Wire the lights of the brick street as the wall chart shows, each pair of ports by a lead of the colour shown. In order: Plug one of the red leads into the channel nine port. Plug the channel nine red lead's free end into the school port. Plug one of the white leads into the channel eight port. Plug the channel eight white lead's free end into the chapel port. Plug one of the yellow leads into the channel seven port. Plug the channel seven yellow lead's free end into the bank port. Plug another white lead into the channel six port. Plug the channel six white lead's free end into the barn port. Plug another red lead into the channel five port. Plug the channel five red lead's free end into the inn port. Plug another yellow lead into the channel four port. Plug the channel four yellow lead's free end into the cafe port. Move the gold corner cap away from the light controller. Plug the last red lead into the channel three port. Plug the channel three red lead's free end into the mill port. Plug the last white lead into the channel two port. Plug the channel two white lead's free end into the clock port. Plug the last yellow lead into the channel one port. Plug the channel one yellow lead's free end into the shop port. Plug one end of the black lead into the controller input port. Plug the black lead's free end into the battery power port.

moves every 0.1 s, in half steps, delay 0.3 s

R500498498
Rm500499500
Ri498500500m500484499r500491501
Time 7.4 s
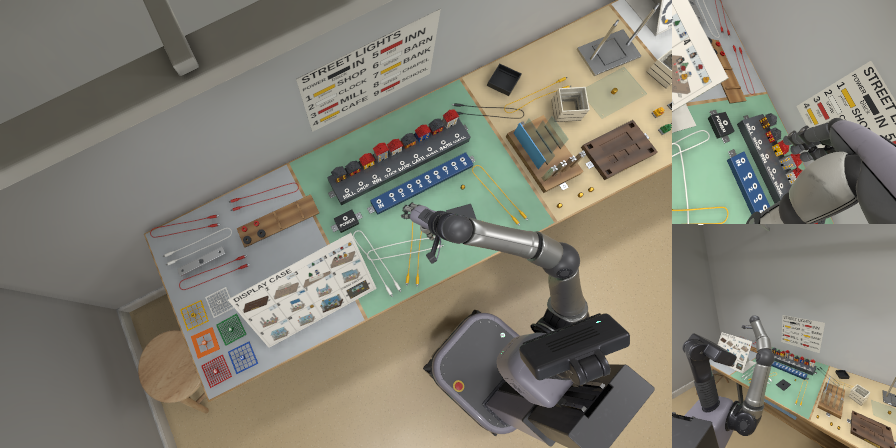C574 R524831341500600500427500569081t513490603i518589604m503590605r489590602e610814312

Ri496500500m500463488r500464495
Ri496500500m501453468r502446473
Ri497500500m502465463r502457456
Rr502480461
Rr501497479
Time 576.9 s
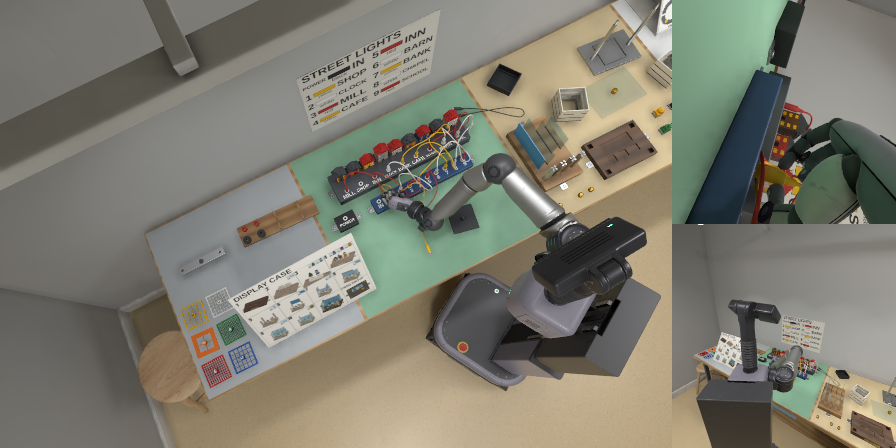C574 R508912395477550584404474490010t512522590i515553591m506537554r491535548e585839385

R507422430472492497500t501501500r500499503e530440509
R507416430472492497500r500500502e537440512
R507428444476494499500m500500501e532448507
R504444460482494499500e526462505
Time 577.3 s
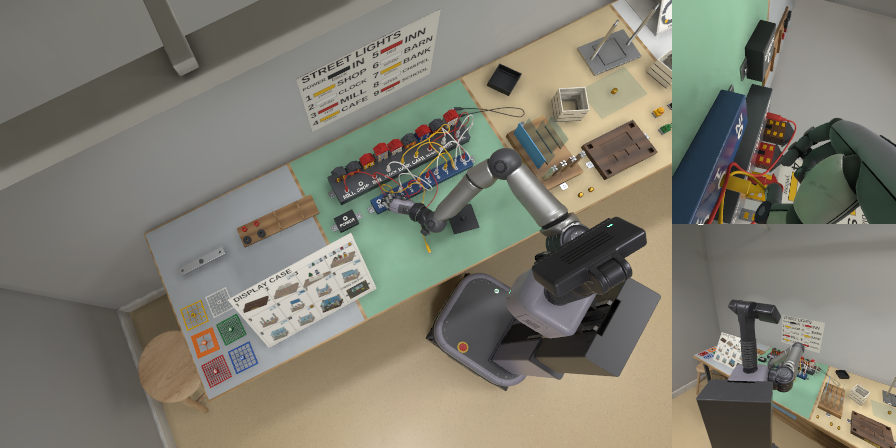C574 R508905389476556579404474490012t514522590i514556591m506537560r491534553e587832385

R501468476
R501484488
hold
hold
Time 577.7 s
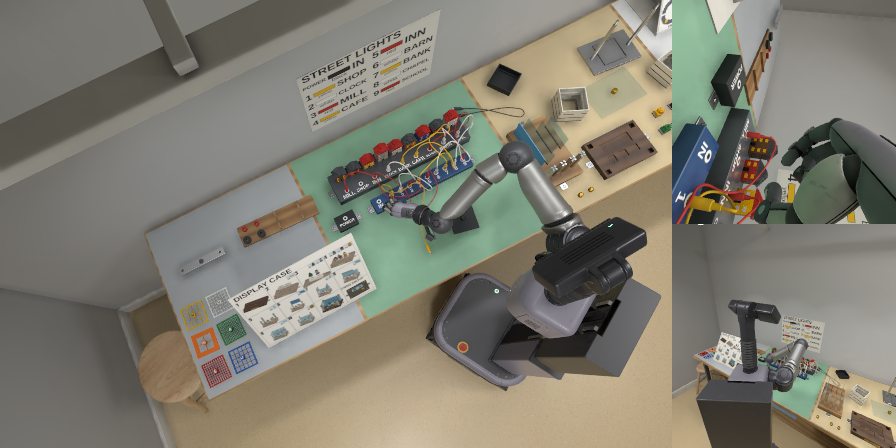C574 R509893379474568569404474489011t514523590i514556591m505537562r491534555e592823387

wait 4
R502500498
hold
hold
hold
R502502496494498498500
R506504492486494495500
R515510485474490491500
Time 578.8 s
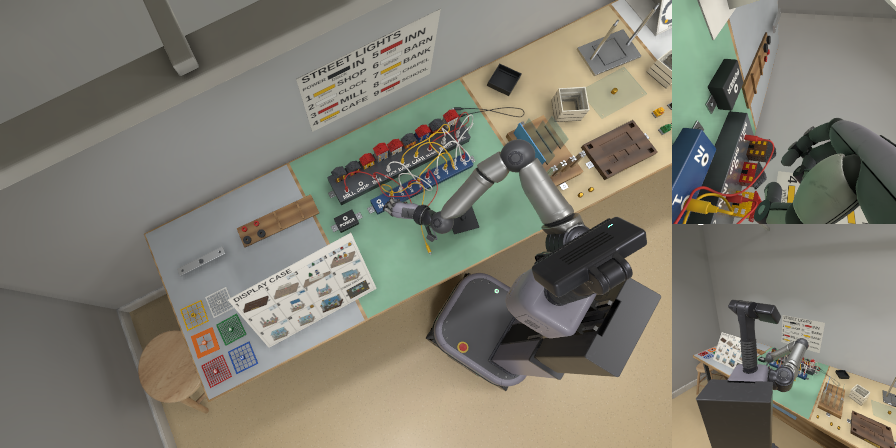C574 R510892378474569568404474489011t514523590i514556591m505537562r491534555e593822387

R523518479463484488500
R529526473451480484500
R533530470443478479500
R536530468437476477500
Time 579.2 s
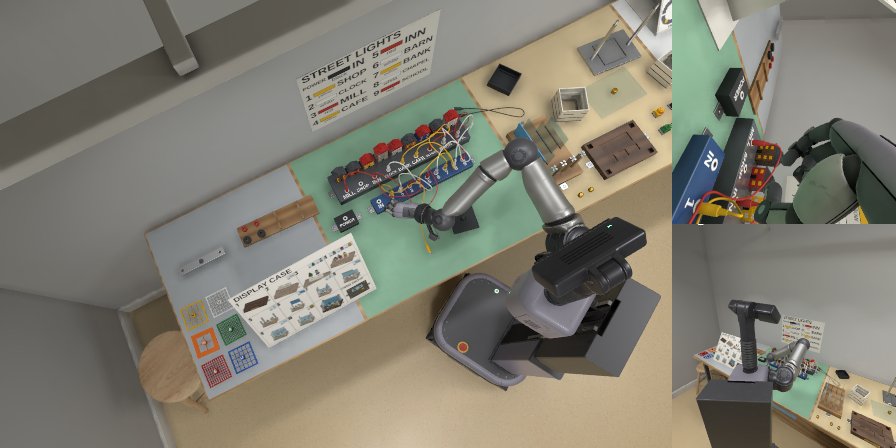C574 R511893376474575560404476488011t514523590i514556591m505537562r491534555e595822388

R536530466435476477500
R536530466435478475500
R536532464433480475500
R534530464433482473500
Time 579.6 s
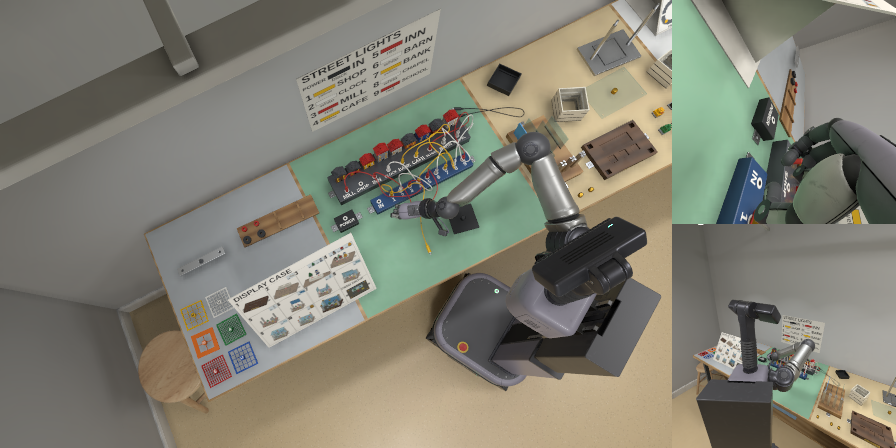C574 R516899372477591535403482483011t514523590i514556591m505537562r491534555e603821391

R534528468435484473500
R533526470435484473500
R535528470437486471500e420498448
R540532468439486471500e433526469
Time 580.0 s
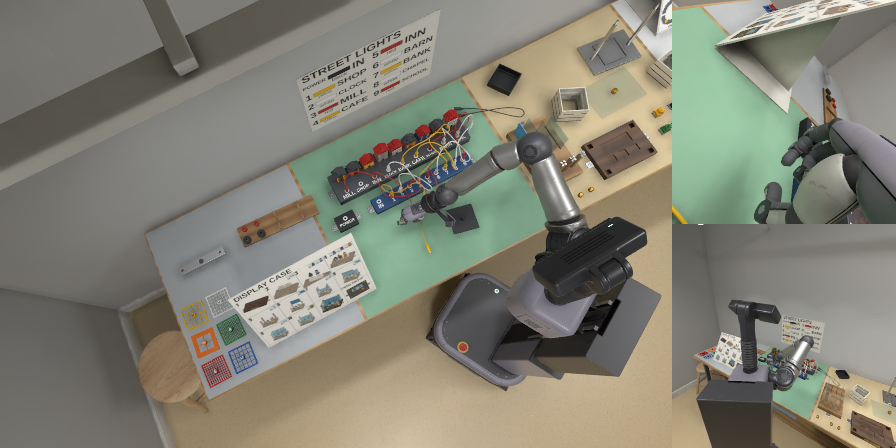C574 R523906364492599491403491476011t514523590i514556591m505537562r491534555e602814388

R540534464447488472500
R540534464459490478500
R536530466473494485500
R527522473484498491500
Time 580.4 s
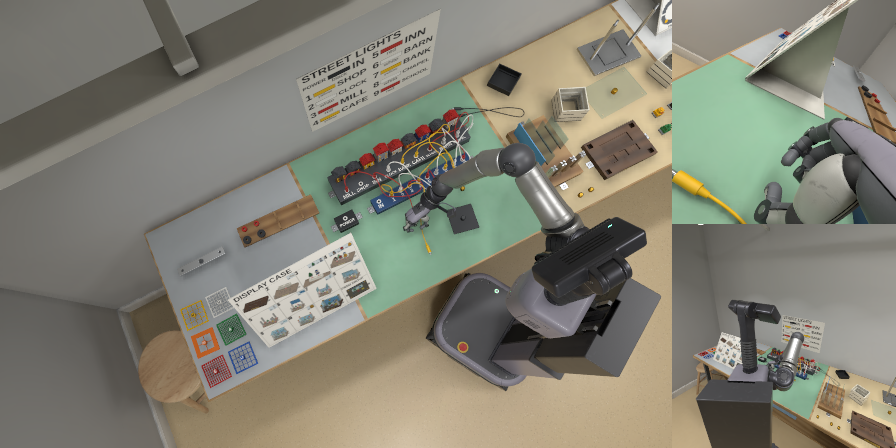C574 R530910358510590458404497471011t514523590i514556591m505537562r491534555e589811379

R519514481
R511508488
hold
hold
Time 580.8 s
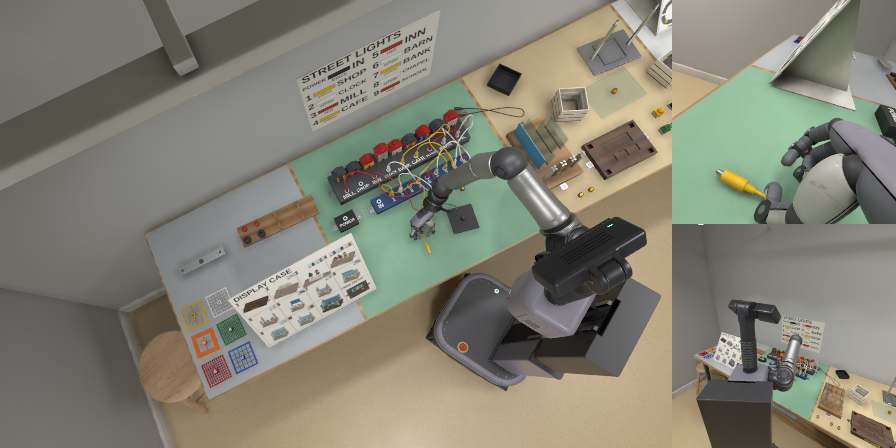C574 R535915353519582445405500468011t514523590i514556591m505537562r491534555e585817380

hold
R502504490
R505510482500498500500
R509522470
R514530465500498502500
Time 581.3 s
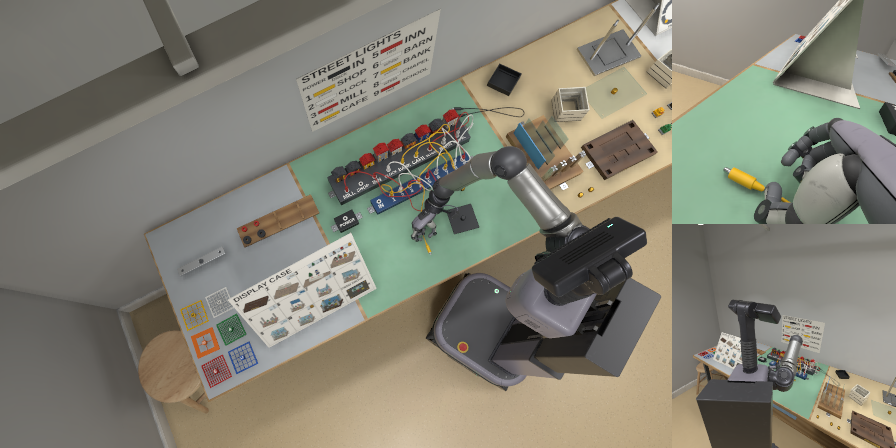C574 R536916352519581444405500468011t514523590i514556591m505537562r491534555e586818380

R514536467
R509534472
R507526482
R503518488
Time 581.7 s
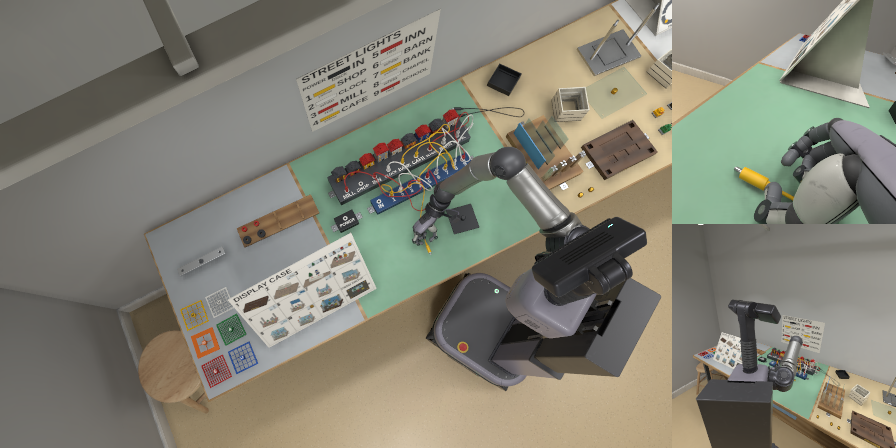C574 R538919349520581444406500467011t514523590i514556591m505537562r491534555e585820381

R500510494500500500500
hold
hold
Rt500504500i500496500
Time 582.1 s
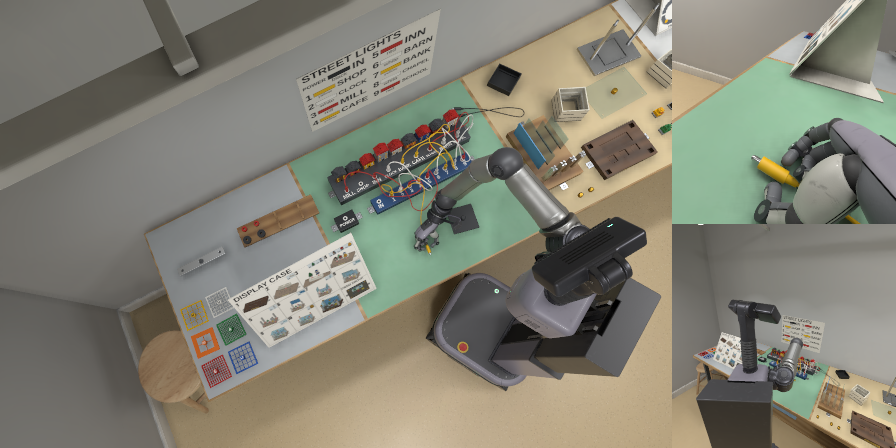C574 R539924345519581444406499467011t514523590i514556591m505537562r491534555e585824382

Rt500505500
Ri501496500
Ri501495500
hold
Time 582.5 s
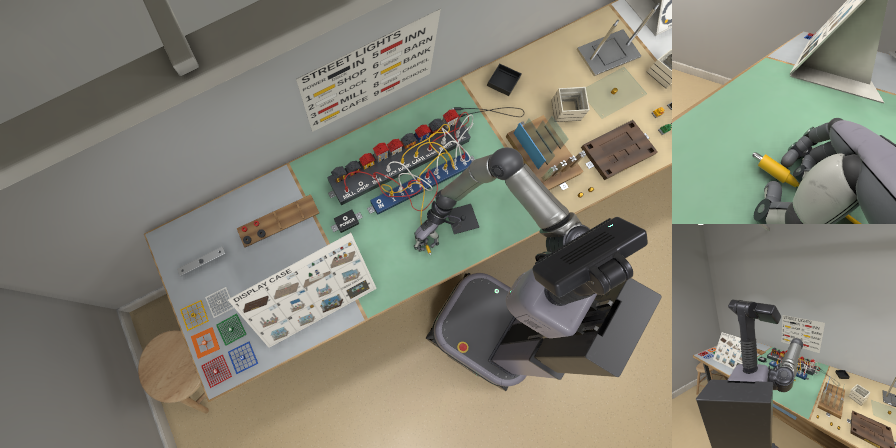C574 R539924345519581445406499467009t515524590i515554591m505537562r491534555e585825382

Rt499501500i500495500
Rt499502500i499499500
Rt500502499i501496498
Rt501511494i503488493m500500498r500500498
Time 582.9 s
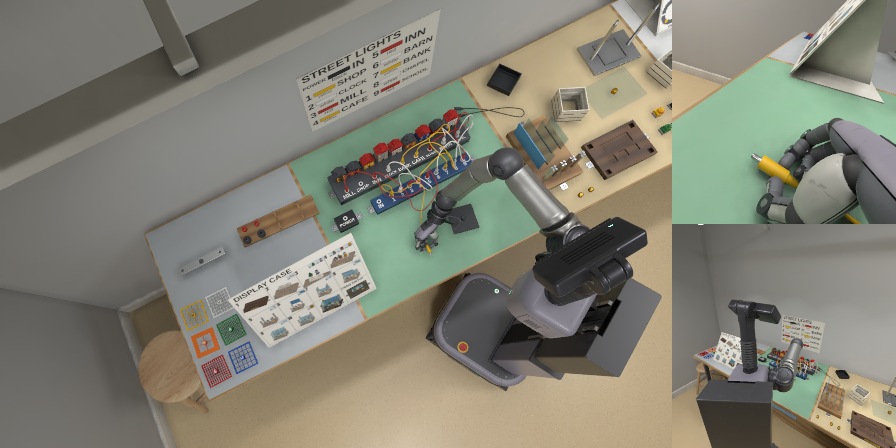C574 R539924345519581445406499467004t515527590i516550592m505537562r491534555e585825383

Rt502519489i504481488m500500497
R502502496t502520487i504481486r500500498
R504494496i504482487m500500497r501500498
R504484498t503520488i504482487r501500498
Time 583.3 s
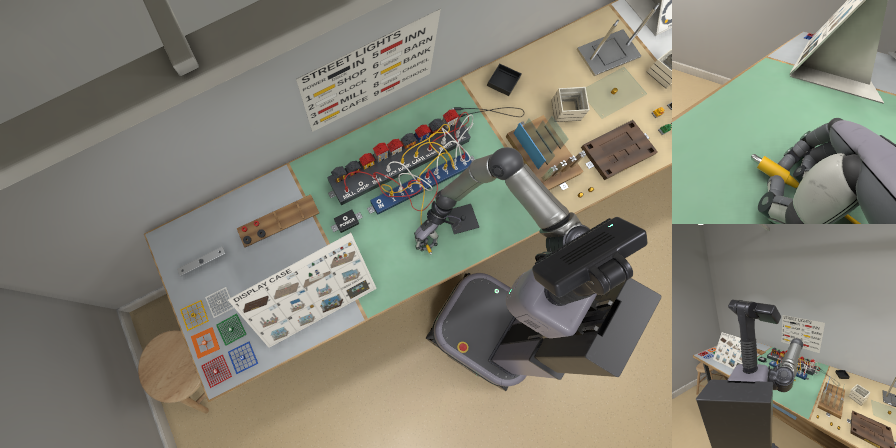C574 R539924345519581445406499467001t515529590i516547591m505537561r491534554e585825383

R502464498m500500497r500500498
R500450498t502516491i503484490r500500498
R500450498t501512494i502488493m500500497r500500498e505456486
R500460498t501509496i501491495r500500498
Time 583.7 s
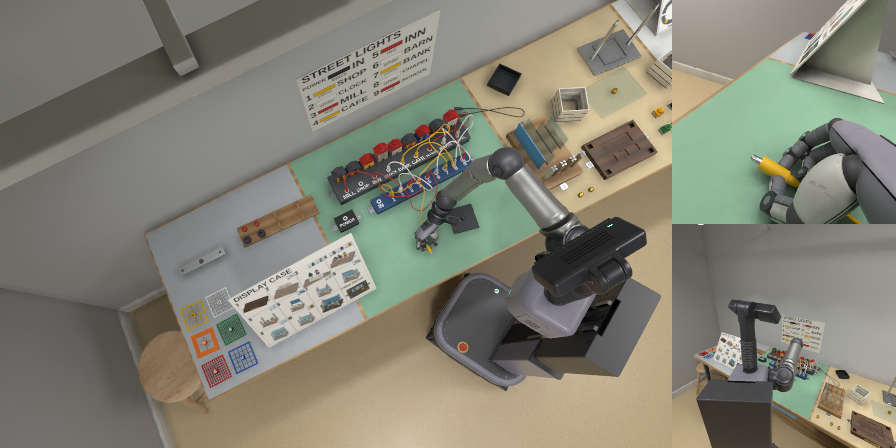C574 R539923345519581445406499467000t515529589i516547591m505537558r492534552e586824382

R500474498m500500498r500501498
Rm500501498r500501498
hold
hold
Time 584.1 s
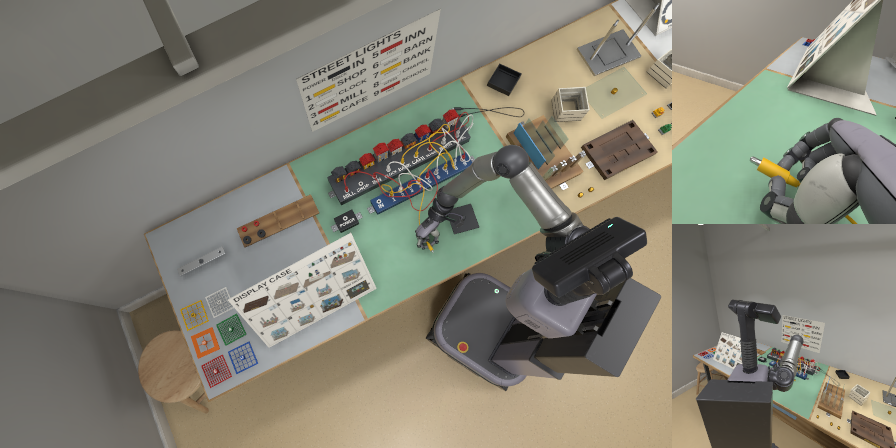C574 R539915345519581444406499467000t514529590i515547591m505537554r492534549e587817381

Ri502490494r500501499
hold
R498492500502500500500
R496480506506500502500
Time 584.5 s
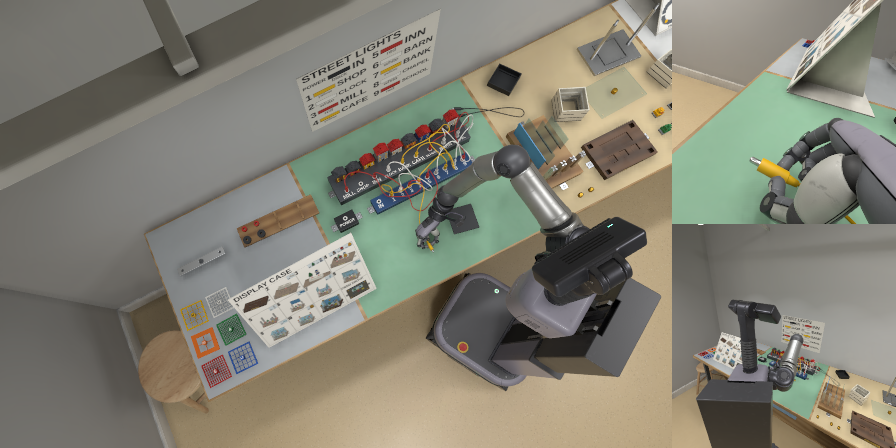C574 R539914345519581444406500467001t514529590i515547592m505538553r492535548e587816380

R489460520514500507500
R480436535524500511500
R472418551533500518500
R465410564543500522500
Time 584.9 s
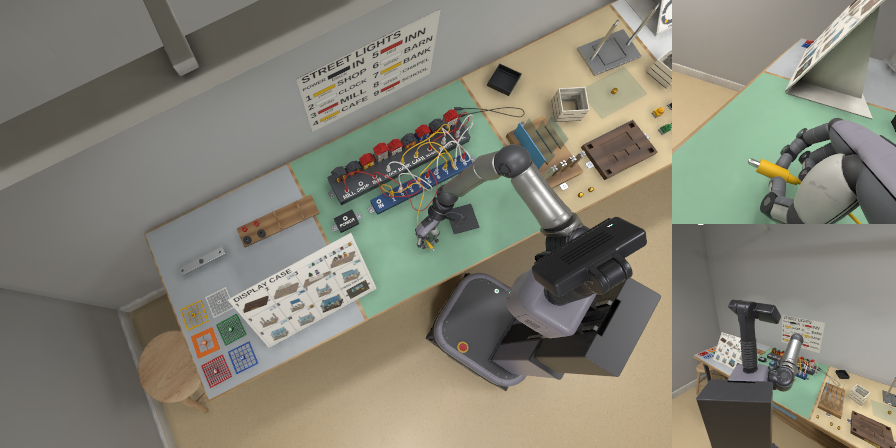C574 R539913346519582446406500467001t514529590i517547592m505538553r492536547e587815380

R462412576549500524500
R458418584553500526500
R456428586555502527500e533450476
R454438588557502529500e531466487
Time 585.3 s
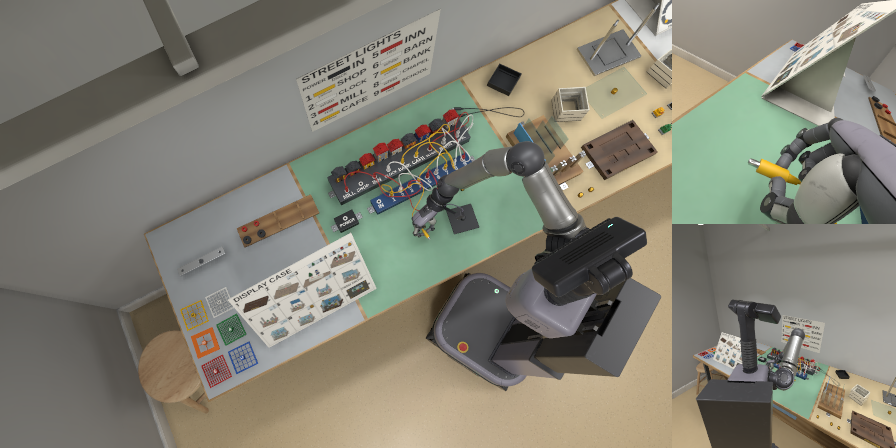C574 R534900355510592463406496466001t514529590i517547592m505538553r492536547e592804377

R454450590559504529500t503509495
R454458592559504529500
R450468590559506531500
R448478588561506531500t503511495i501489493
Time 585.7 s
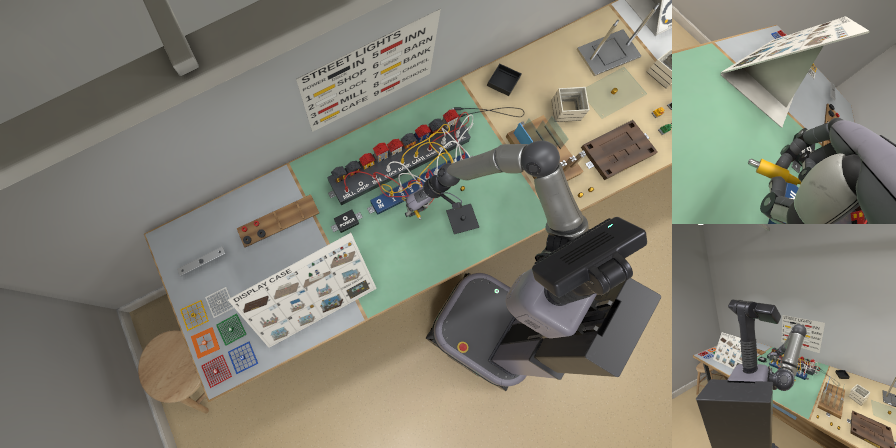C574 R526889371494600493407492465001t514529590i517547592m505538553r492536547e598795373

R442488581561508531500t503513494i501487492
R434494577561508531500t503515492i502486490
R425504571561510533500t503517490i504484489
R415512564559512533500t503519489i504483488
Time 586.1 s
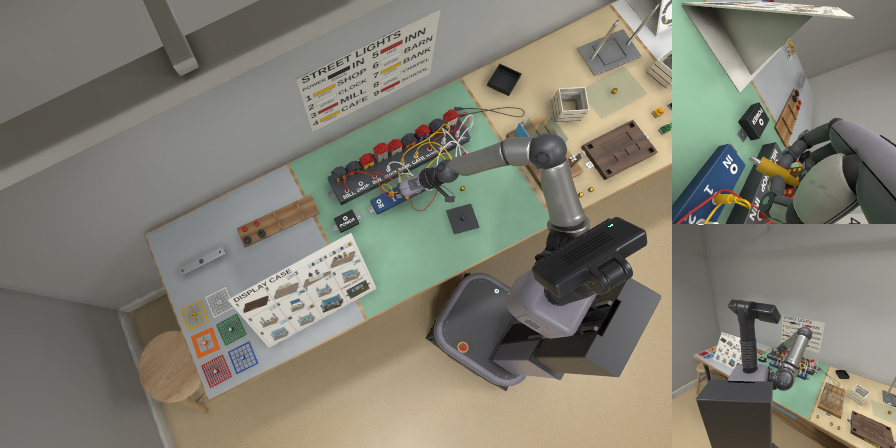C574 R517884387477594526408487464001t515529590i515547591m505538553r492536547e604798379

R405528556555512533500t503520488i505481486
R398544545549510528500
R396562533537506522500e417618486
R401576521525504515500t502520488e411614470
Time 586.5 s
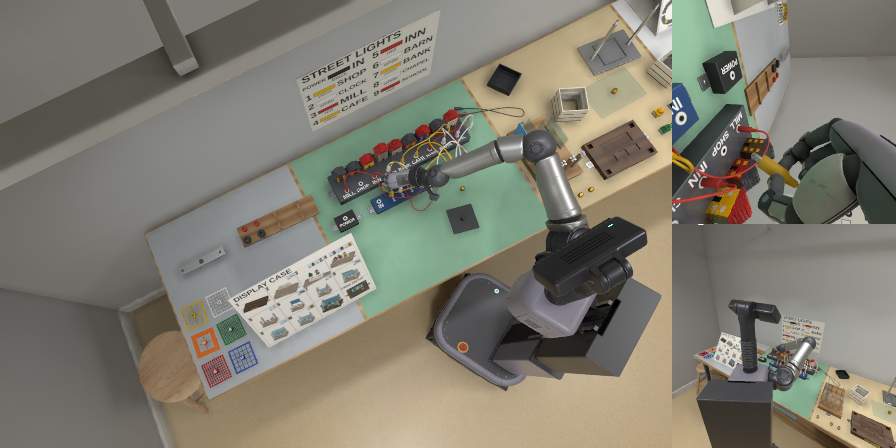C574 R505885398466578552408484464000t516529589i516547591m505538553r492536547e605815390

R417578512514502509500
R440566505
R464546500
R482526495
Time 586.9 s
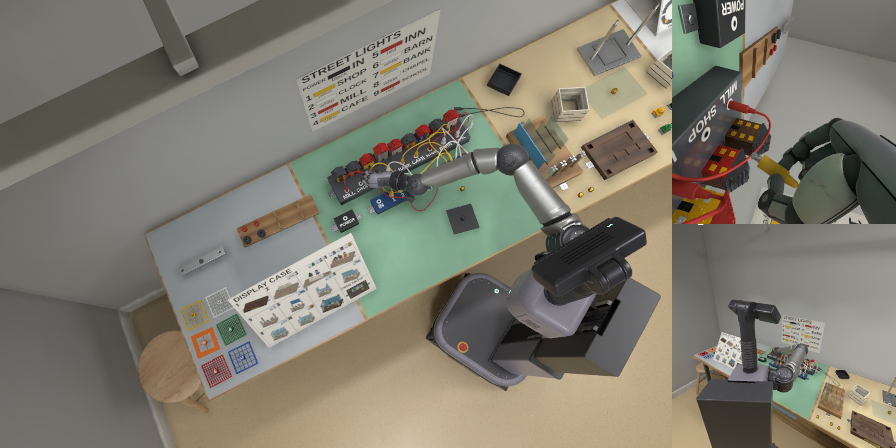C574 R486894406460558571409480464000t516529590i516546591m505538553r492536547e592833389

Rt502518489i504483487
Rt501514493i503486491m500500499r500501499
Rt500509495i502490494m500501499
R500498498t500509496i502491495
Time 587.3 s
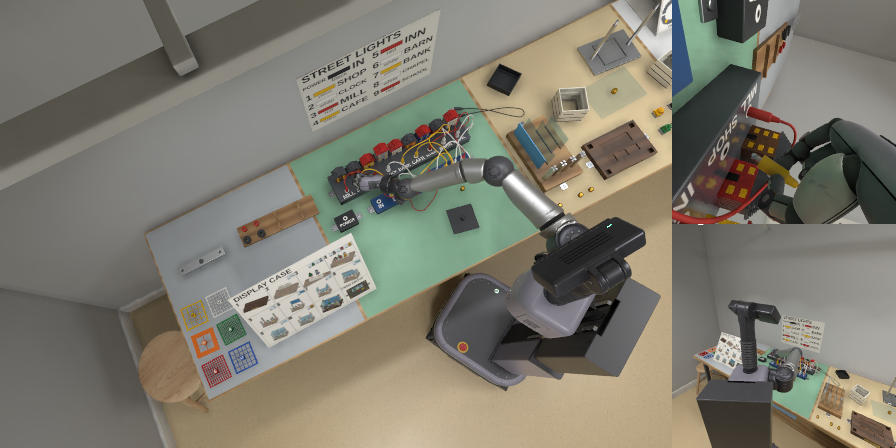C574 R480902407459556572409479464000t516529590i516547591m505538553r492536547e585843384

hold
Ri501490494m500500501
hold
hold
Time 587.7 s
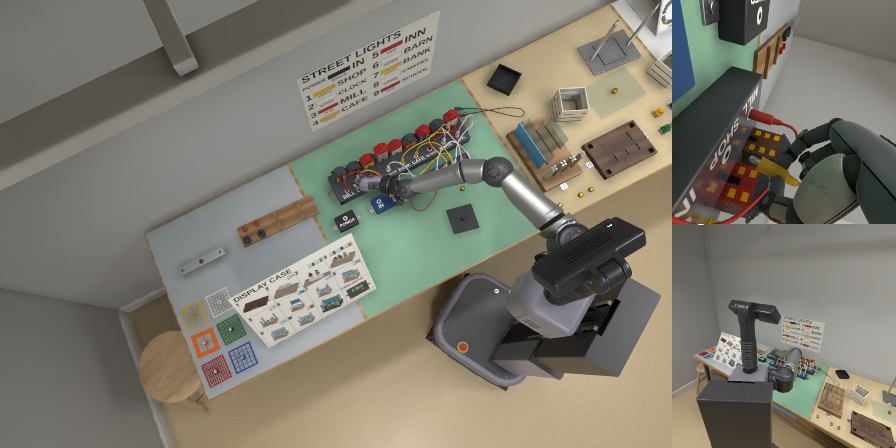C574 R480902407459556572409479464002t515529590i518547592m505539552r492537546e584844384

hold
hold
R500504498502500502500
R500510500
R500518500
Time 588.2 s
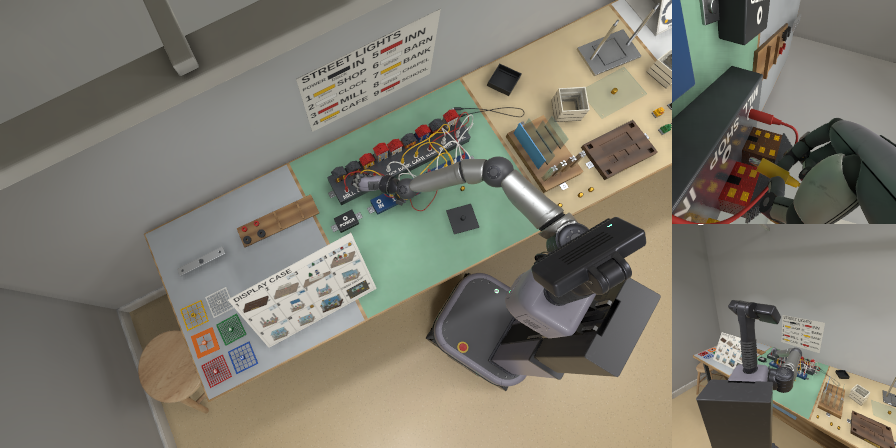C574 R480902407459556572409479464002t514528590i516546591m505538552r492537546e584844384

R500522500
R500522500
R500518498
R500512498
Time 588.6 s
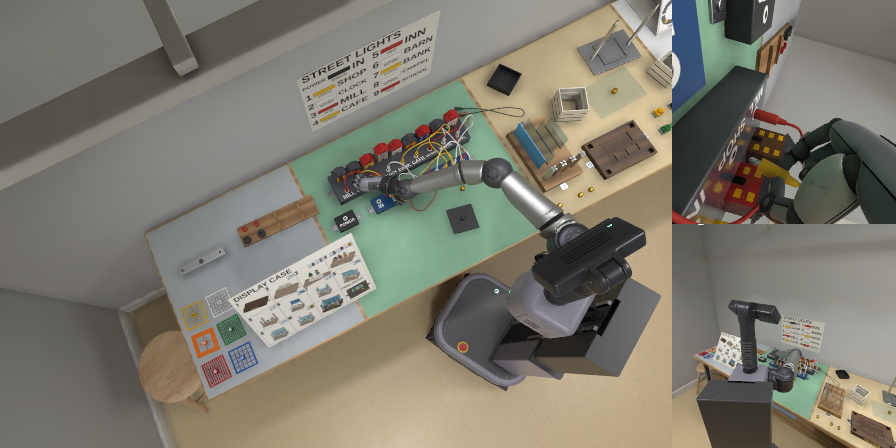C574 R480904407458555572409479464002t514528590i516546591m505538552r492537546e584845384

R500508496
hold
hold
Rt503512494i502489493r500499501
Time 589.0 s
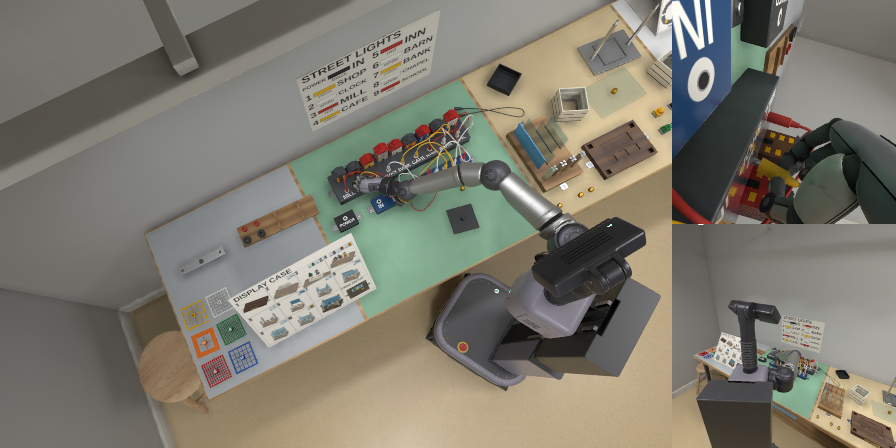C574 R480907408458555572409479464002t514528590i516547591m505538552r492537546e584848383

Rt503514492i503487491
Rt503516491i503485489
Rt503518490i503484488
R500502498t504521488i504482486
